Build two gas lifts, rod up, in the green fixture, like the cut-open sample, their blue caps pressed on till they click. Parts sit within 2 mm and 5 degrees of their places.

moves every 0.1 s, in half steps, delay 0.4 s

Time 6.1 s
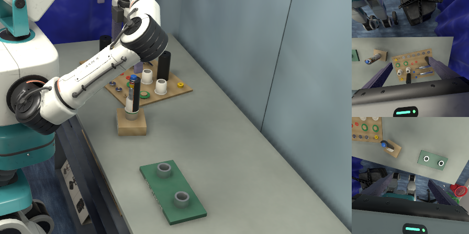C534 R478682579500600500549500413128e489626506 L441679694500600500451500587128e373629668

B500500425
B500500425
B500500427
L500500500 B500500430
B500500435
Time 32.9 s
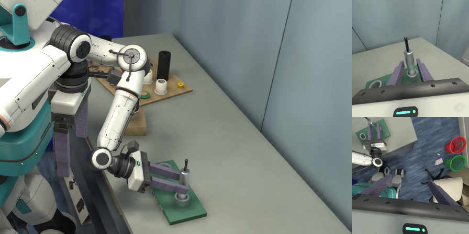C534 R457681471500600500489500401128e414646419 L527753535592536513514500401044e482681582

hold
L500498500
L500486500500500503500
L500468500
L500444500
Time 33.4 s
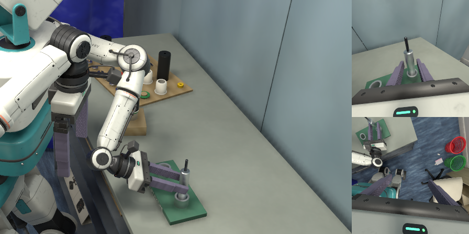C534 R457681471500600500489500401128e414646419 L527753535592536513514500401044e482681582

L499422502
L499404504500500503500
L497394513499500507500
L496394533498498509500e498418560
L495404557498498512500
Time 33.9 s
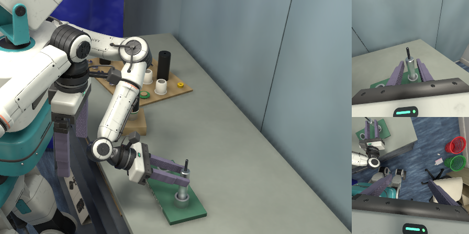C534 R457681471500600500489500401128e414646419 L527743535592538513514500401044e483676584

L495438586498498512500
L499474612498498512505
L507502624499496514500e484486631
L513520627497496516509e471494631
L519528623497496516500e461506631
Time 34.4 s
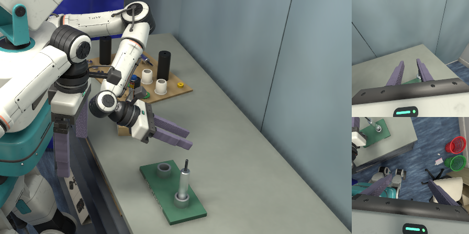C534 R457682471500600500489500401128e414647419 L525715548588546513514500401044e482653606

L521530623499496517510e449514629
L520530624498496519500e437520622
L514532625498498519504e424524619
L504530625498498519500e416530607
L494528624498496519500e409536596
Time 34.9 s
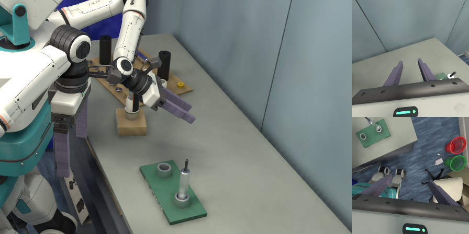C534 R457682471500600500489500401128e414647419 L528719579580558513517500401057e476652636

L476526622496496517500e398550587
L460524619496496517500e390564578
L444522617498496519500e383564565
L433520611499498517503
L427518606497498516500
